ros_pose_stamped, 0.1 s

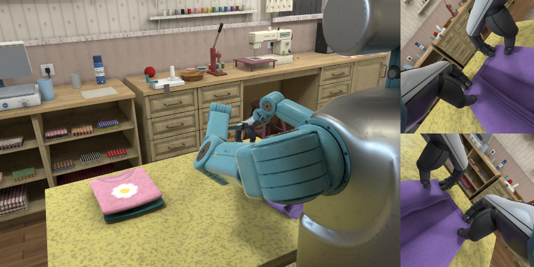R 705 -98 19, 0 0 -100, 96 27 0, 24, tips 15 27 124, 21 66 126, 4 66 125. L 706 25 19, 0 1 -100, -96 28 0, 24, tips 14 -28 124, 21 -67 126, 4 -66 125. Base. Camera -225 536 547, 83 -40 -38, -45 -89 -5
right_pose: {position: {x: 0.7054, y: -0.0980, z: 0.0190}, orientation: {x: 0.602, y: 0.798, z: 0.000, w: 0.000}}
right_gripper: {position: 0.0239}
right_thumb: {thumb_x: 0.0153, thumb_y: 0.0273, thumb_z: 0.1243}
right_index: {index_x: 0.0210, index_y: 0.0661, index_z: 0.1255}
right_middle: {middle_x: 0.0040, middle_y: 0.0662, middle_z: 0.1248}
left_pose: {position: {x: 0.7059, y: 0.0250, z: 0.0189}, orientation: {x: -0.602, y: 0.799, z: 0.002, w: 0.003}}
left_gripper: {position: 0.0238}
left_thumb: {thumb_x: 0.0145, thumb_y: -0.0276, thumb_z: 0.1240}
left_index: {index_x: 0.0211, index_y: -0.0665, index_z: 0.1255}
left_middle: {middle_x: 0.0040, middle_y: -0.0664, middle_z: 0.1253}
base: {forward: 0.0000, left: 0.0000, turn_left: 0.000}

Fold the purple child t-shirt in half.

right_pose: {position: {x: 0.7053, y: -0.0980, z: 0.0146}, orientation: {x: 0.602, y: 0.798, z: -0.001, w: -0.001}}
right_gripper: {position: 0.0241}
right_thumb: {thumb_x: 0.0155, thumb_y: 0.0278, thumb_z: 0.1244}
right_index: {index_x: 0.0210, index_y: 0.0666, index_z: 0.1256}
right_middle: {middle_x: 0.0040, middle_y: 0.0667, middle_z: 0.1251}
left_pose: {position: {x: 0.7059, y: 0.0250, z: 0.0139}, orientation: {x: -0.602, y: 0.799, z: 0.003, w: 0.002}}
left_gripper: {position: 0.0241}
left_thumb: {thumb_x: 0.0147, thumb_y: -0.0277, thumb_z: 0.1240}
left_index: {index_x: 0.0219, index_y: -0.0673, index_z: 0.1259}
left_middle: {middle_x: 0.0041, middle_y: -0.0671, middle_z: 0.1254}
base: {forward: -0.0001, left: -0.0001, turn_left: 0.000}
